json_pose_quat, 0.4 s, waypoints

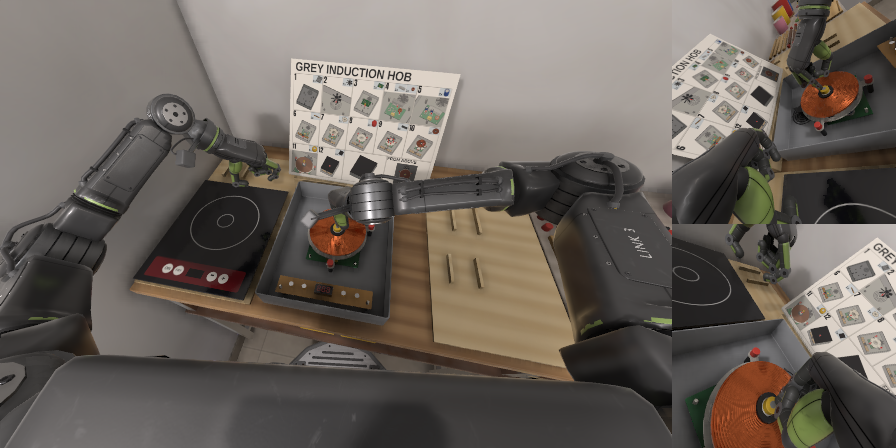R 429 12 87, 2 1 -100, 93 38 2, 0, tips 24 47 84, 17 52 126, 5 44 76, -10 40 71, -23 39 64. L 508 225 135, 1 -1 -100, -33 94 -1, 30, tips 16 -16 107, 16 -78 108, 6 -43 74, -10 -40 66, -21 -39 60. Base. Head 3 55. Camera 96 5 554, 57 3 -82, 5 -100 0
{"right": {"position": [0.429, 0.012, 0.087], "rotation": [0.005, 0.558, 0.830, 0.008], "gripper": 0.000, "thumb": [0.024, 0.047, 0.084], "index": [0.017, 0.052, 0.126], "middle": [0.005, 0.044, 0.076], "ring": [-0.010, 0.040, 0.071], "little": [-0.023, 0.039, 0.064]}, "left": {"position": [0.508, 0.225, 0.135], "rotation": [0.007, -0.166, 0.986, -0.005], "gripper": 0.030, "thumb": [0.016, -0.016, 0.107], "index": [0.016, -0.078, 0.108], "middle": [0.006, -0.043, 0.074], "ring": [-0.010, -0.040, 0.066], "little": [-0.021, -0.039, 0.060]}, "base": [0.000, 0.000, 0.000], "head": [0.048, 0.957]}

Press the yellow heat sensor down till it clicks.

{"right": {"position": [0.424, 0.011, 0.104], "rotation": [-0.015, 0.554, 0.831, 0.047], "thumb": [0.021, 0.045, 0.082], "index": [0.017, 0.048, 0.124], "middle": [0.006, 0.043, 0.075], "ring": [-0.010, 0.041, 0.066], "little": [-0.022, 0.039, 0.060]}, "left": {"position": [0.508, 0.224, 0.135], "rotation": [0.006, -0.166, 0.986, -0.004], "index": [0.015, -0.078, 0.108], "middle": [0.006, -0.044, 0.072]}}
